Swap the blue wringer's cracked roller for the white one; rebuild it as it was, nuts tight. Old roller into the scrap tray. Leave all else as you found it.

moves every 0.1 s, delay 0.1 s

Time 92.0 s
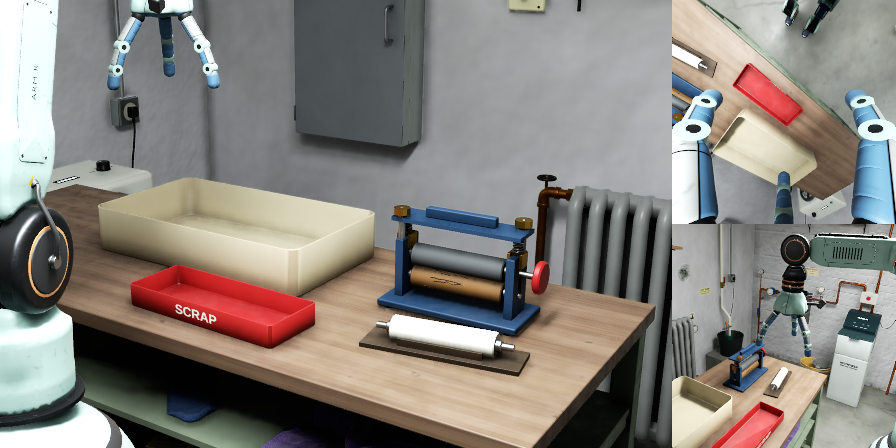C517 R436554597500600500409500541142t500418647i571541647m429541647e413498512

hold
hold
hold
B501497500
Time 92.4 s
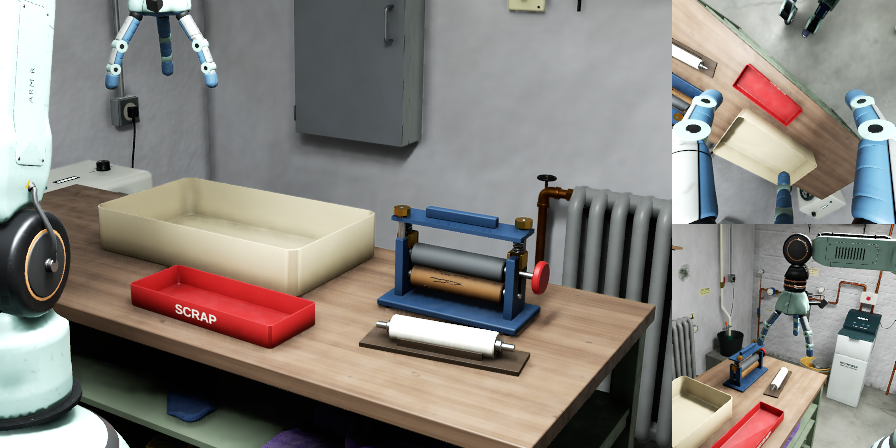C517 R435554596500600501409500541142t500418647i571541647m429541647e413499512

B502493500
B504488500
B505484500
B507480500
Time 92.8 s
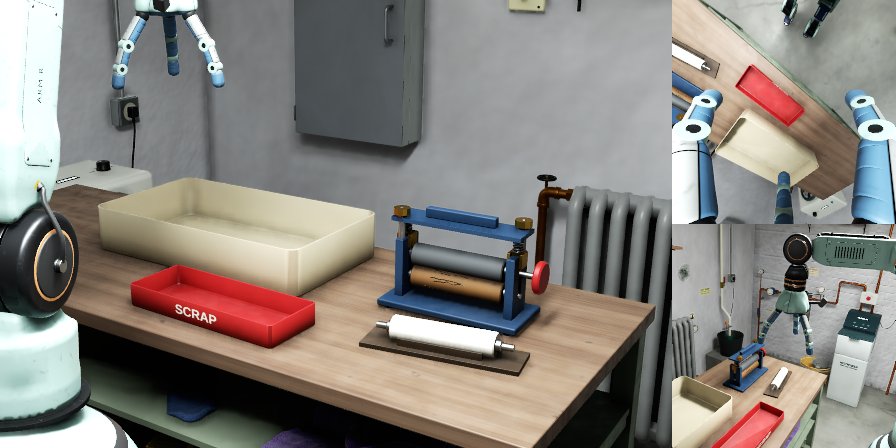C517 R439554595500600501409500541142t500418647i571541647m429541647e416499512

B508476500
B509473500
B509471500
B510468500
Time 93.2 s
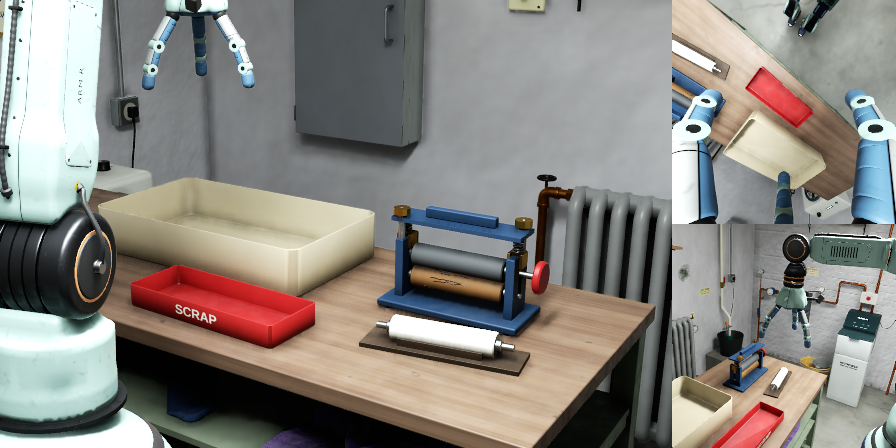C517 R451554594500600501409500541142t500418647i571541647m429541647e427499511

B511466500
B511464500
B511464500
B512464499
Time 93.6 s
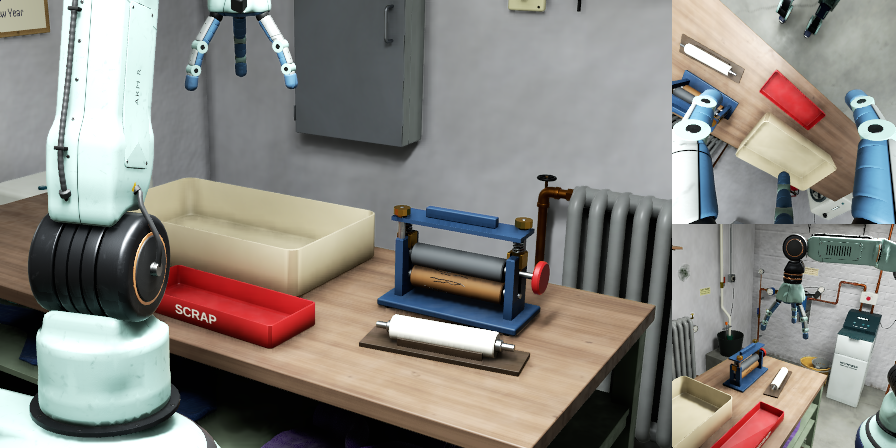C517 R467554592500600501409500541142t500418647i571541647m429541647e442499509

B512463499
B512464500
B511465500
B511466500
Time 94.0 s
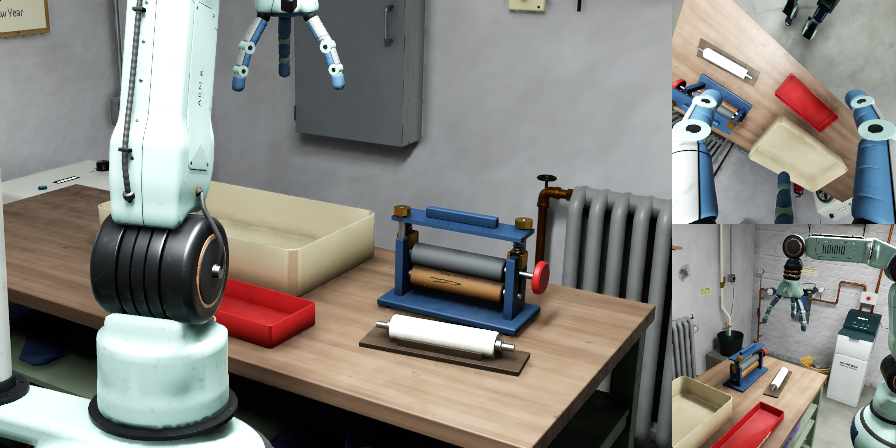C517 R484553591500600501409500541142t500418647i571541647m429541647e459499507

B510469500
R499500500 B509471500
B508474500
B507478500
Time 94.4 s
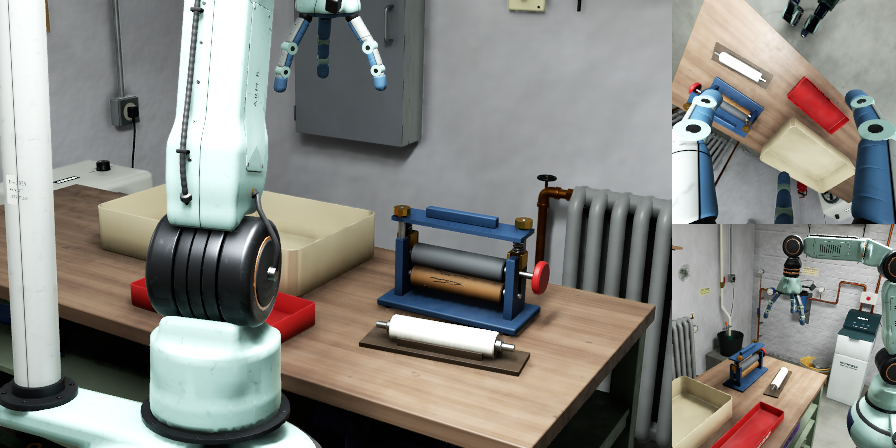C517 R498554589500600501409500541142t500418647i571541647m429541647e474499505

B506482500
B505486500
B503490500
B502494500
